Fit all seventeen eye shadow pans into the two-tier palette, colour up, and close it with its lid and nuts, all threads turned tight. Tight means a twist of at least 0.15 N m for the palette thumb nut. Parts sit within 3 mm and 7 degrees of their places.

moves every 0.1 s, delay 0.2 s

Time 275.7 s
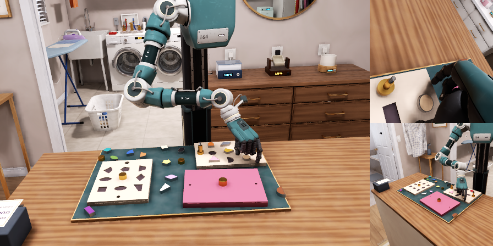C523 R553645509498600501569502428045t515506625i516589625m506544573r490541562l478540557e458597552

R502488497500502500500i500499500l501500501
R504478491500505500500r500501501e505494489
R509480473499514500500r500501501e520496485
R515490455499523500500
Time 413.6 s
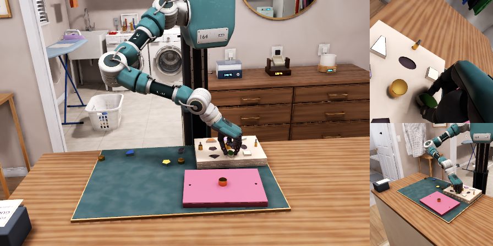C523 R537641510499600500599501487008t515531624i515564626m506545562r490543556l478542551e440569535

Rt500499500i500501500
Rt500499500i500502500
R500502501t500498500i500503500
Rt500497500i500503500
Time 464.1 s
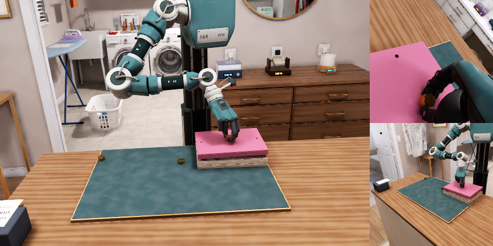C523 R538633525502600500550499413018t515530624i523563625m506562625r490543556l478542551e442586549

hold
R501496501
R501492501
R501493501
hold
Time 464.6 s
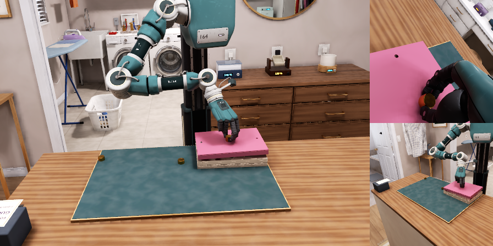C523 R538632525502600500550499413018t515530624i524562625m506562625r490543556l478542551e442586549

R500500501
hold
hold
R501503501500502501500
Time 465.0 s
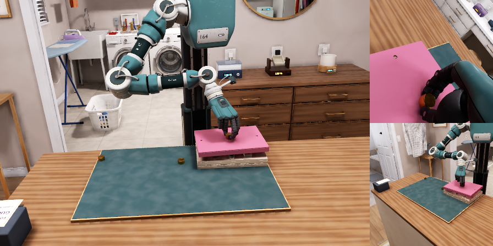C523 R538630525502600499550498413018t515530624i524562625m506562625r490543556l478542551e442585549

R501506500500503502500
R501507501
R501505501500501501500
R501503501
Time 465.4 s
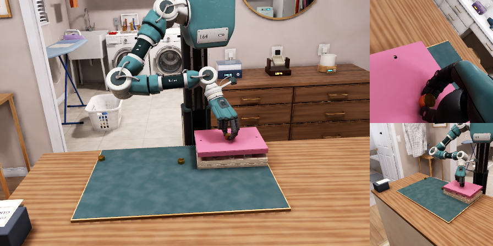C523 R538631524501600499548499412018t515530624i524562625m506562625r490543556l478542551e443586549

hold
hold
hold
R501496500
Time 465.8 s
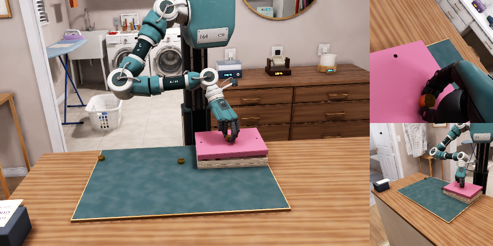C523 R538633524500600499547500412018t515530624i524562625m506562625r490543556l478542551e443587549

R501492500
hold
R501498501
Rt503519494m499490496
hold
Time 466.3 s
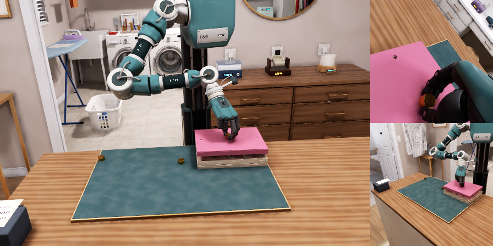C523 R538631524500600499547500412018t515530624i524562625m506562625r490543556l478542551e443587549

hold
R501503501500500499500
R501506501500500498500
R500506501
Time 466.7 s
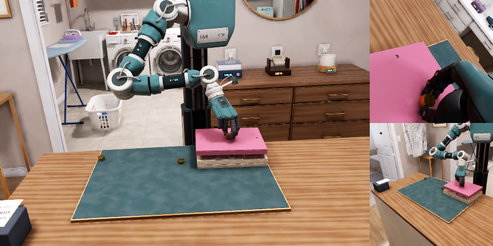C523 R538630524500600499547500412018t516530624i524562625m506562625r490543556l478542551e443587549

R500505501
hold
R501502501
hold
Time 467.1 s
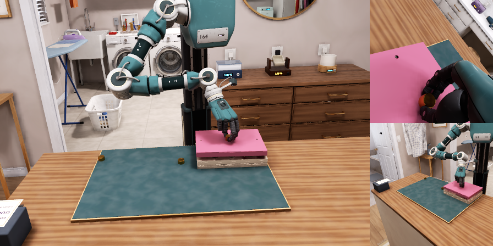C523 R538632524502600500547499412018t516530624i524562625m506562625r490543556l478542551e442587550

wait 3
R501501501
hold
hold
R501501500t501519494i498489496m500492497
Re500497496
hold
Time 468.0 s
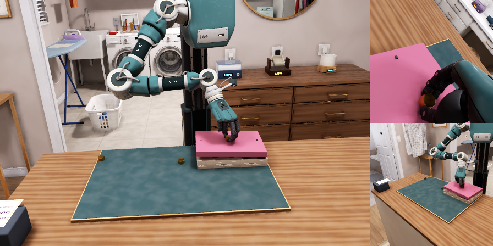C523 R538633525502600500547499412018t516530624i524562625m506562625r490543556l478542551e442587550

hold
R500495501
R500490501
R500491501
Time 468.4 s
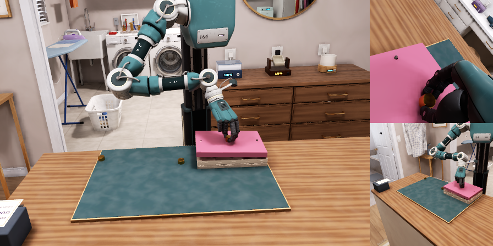C523 R538633524501600500547499412017t516530624i524562625m506562625r490543556l478542551e442587549

hold
hold
hold
R502504501499500501500
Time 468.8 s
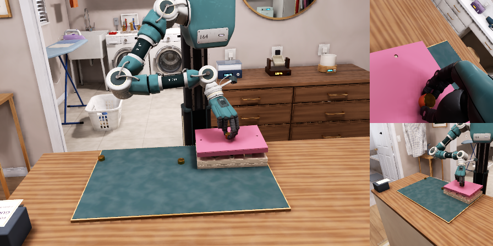C523 R538630525502600500547499412017t515530624i524562625m506562625r490543556l478542551e442586549

R502507501498499501500
R501508501499499501500
R500506500
hold
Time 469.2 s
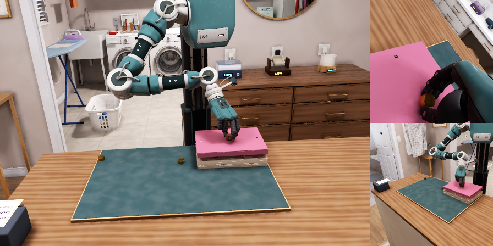C523 R538632525501600498548498412017t515530624i524562625m506562625r490543556l478542551e443587549

hold
hold
R501495501
R501491501
R501492501
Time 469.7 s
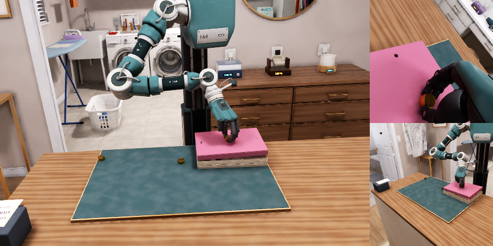C523 R538633524501600498548498412017t515530624i524562625m506562625r490543556l478542551e442587549

hold
Rm500490495
hold
hold
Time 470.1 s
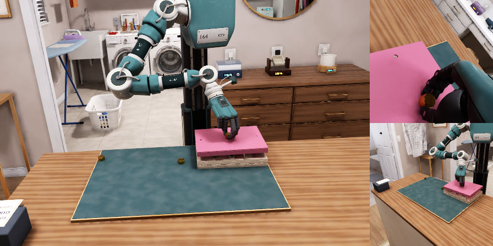C523 R538630525500600498548498412017t515530624i524562625m506562625r490543556l478542551e443586549

R501502500
R501504500500501500500
R501504500500502499500
R502503501
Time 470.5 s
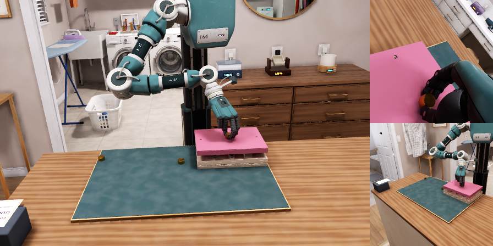C523 R538630524500600498548498412017t515530624i524562625m506562625r490543556l478542551e443586549

hold
R501501501
hold
hold
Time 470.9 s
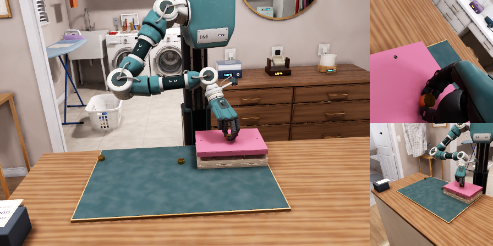C523 R538632524501600498546498411017t515530624i524562625m506562625r490543556l478542551e443587549

hold
R501501500501500500500
R501502500
R501503500
R501504501t502519494m500491496
R501505501
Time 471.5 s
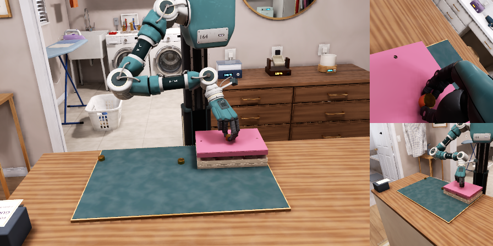C523 R538632524501600499546499411017t515530624i524562625m506562625r490543556l478542551e443587549

R501506501
R501506501
R501505501
R501504501
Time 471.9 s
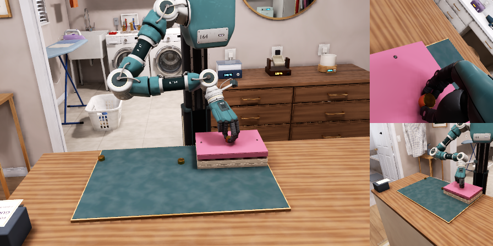C523 R538634524501600499546499411017t515530624i525562625m506562625r490543556l478542551e443587550

R501503501
hold
hold
R500502500t501510497i498494498m500495498
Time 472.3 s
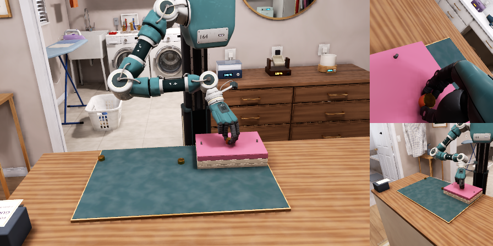C523 R538635524501600499546499411017t515530624i525562625m506562625r490543556l478542551e443588550

Rt499500500i500499500m500499500
Rt500499500i500501500m500501500
Rt500499500i500502500m500502500
Rt500499500i500503500m500503500
Rt500498500i500503500m500503500
Rt500491500i500509500m500510500r500498504l500499503
Rt500487500i500513500m500514500r500499504
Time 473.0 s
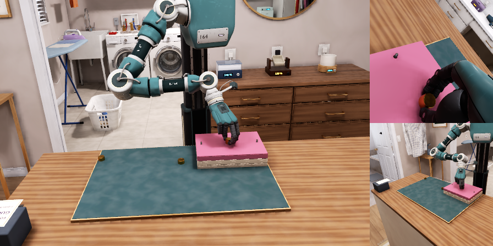C523 R538636524501600499546499411023t515527624i525565625m506565625r490543556l478542551e443588550

Rt500490500i499511500r500498507l501498506
Rl500499504
Rr500500503l500500503
Ri500501500r500500502l500500502
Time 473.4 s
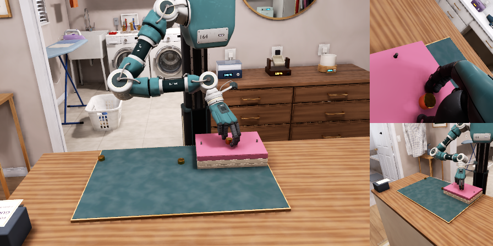C523 R538636524501600499546499411047t515516624i524577625m506578625r490541561l478540555e443588550

Rr500500502
R501500501
R499494501500498500500r500500502l501500501e496492493
R496485500500493500500r500499501
R487483497500483501500
R476490495499470501500l500499501
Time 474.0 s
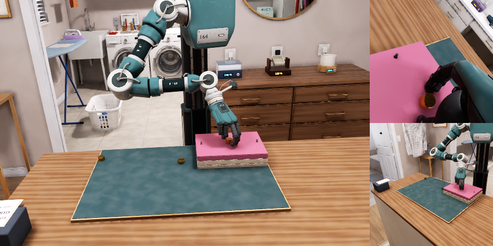C523 R538635524501600499547499412049t515515624i524579625m506579625r490541565l478540558e442587550

R469497495499461501500
R468500495500460500500
R471500494500463500500e473449496
R475500494500467500500e482455494
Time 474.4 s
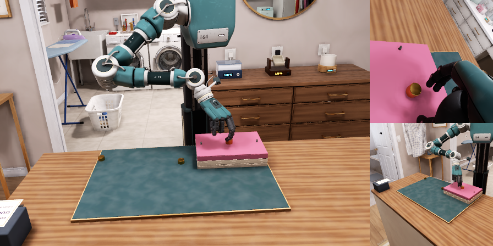C523 R529630522500600499576500436049t515515624i524579625m506579625r490540566l479539559e429572547

R477500495500470500500e489464495
R478501495500471500500
R477502495500471500500
R476502496500470501500
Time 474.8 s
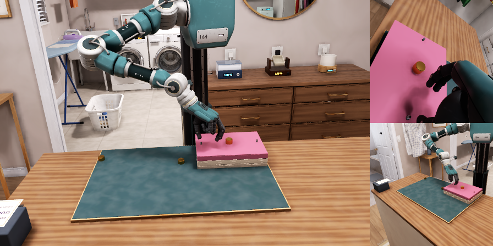C523 R517630520500600500598500479049t515515624i524579625m506579625r490540566l479539560e421554545

R475502497500468501500
R472504496500463500500
R470509495500459500500
R472518495500462500500
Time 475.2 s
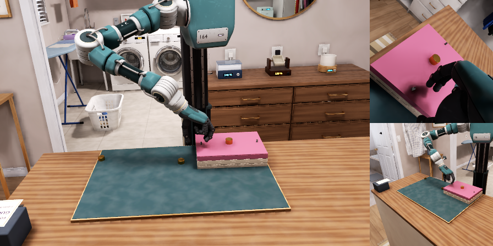C523 R507630517499600500598501521049t515515624i524579625m506579625r490540566l479539560e420550545

R478525496500470500500
R487527499500482501500
R495523501500493501500e507505494
R500513502
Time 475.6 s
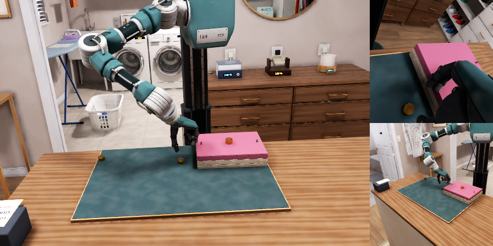C523 R495636514500600500575501567049t515515624i524579625m506579625r490540566l479539560e424554541

R501504500
hold
hold
R499506502t500503500i500497500m500497500
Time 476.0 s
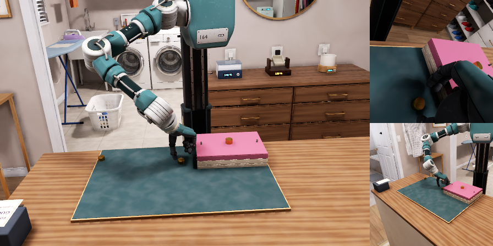C523 R494642514499600500570501571049t515515624i524579625m506579625r490540566l479539560e427556540

R497512502501500500500t500505500i500495500m500495500
R498515502t500505500
R499513501t500504500i500495500m500495500
R500510501t500504500i500495500m500495500
R501506501
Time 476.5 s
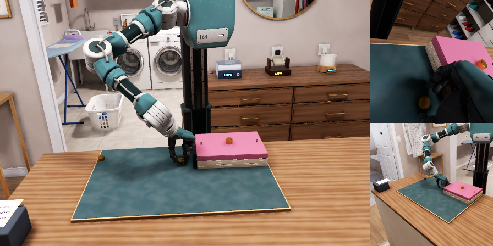C523 R493646514499600501570500571041t515518624i524575625m506575625r490540566l479539560e428558540

Rt500504500i500495500m500495500
Rt500504500i500495500m500495500
Rt500504500
Rt500504500i500495500m500495500
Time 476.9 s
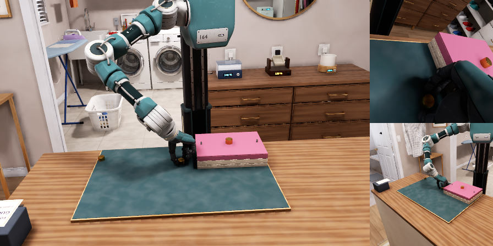C523 R492649514499600501570500571032t515522624i524569625m506570625r490540566l479539560e428559539

Rt500504500i500495500m500495500
Rt500504500i500495500
Rt500504500i500495500m500495500
Rt500499500i499500500m500495500
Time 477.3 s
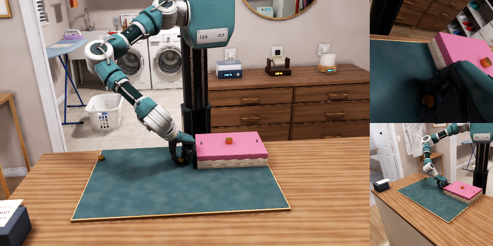C523 R492648514499600501570500571022t515527624i524563625m506563625r490540566l479539560e428559539

Rt500504499i499498499m500499499
Rt501512497i499495498m500497498r500501498l500501498
Rt501518495i499493498m500496497r500500497l501500497
Rt501513496i499494498r500500497l501501497
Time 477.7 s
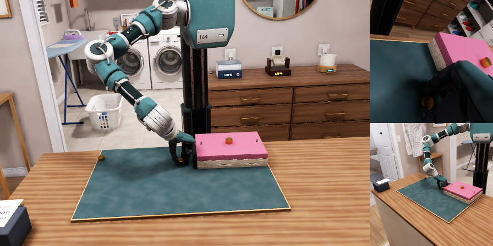C523 R493648514499600501570500571020t515526625i523562626m506560626r490540566l479539560e428559539

Rt501513497i499493498r500500497l501501497
Ri499492498m499494498r500500497
Rr500500497l500500498
Rr500500497l500500498
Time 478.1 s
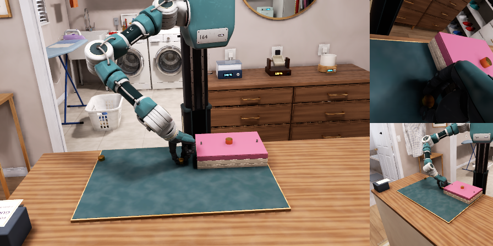C523 R492648514499600501570500571017t515529624i524562625m507561625r490540562l479540556e428559539

R501497501t502514496l500500498
R501485501r500501497l500501498
R503471501500498500500t502515496i499492497l500501498
R512458502500490500500i498491497
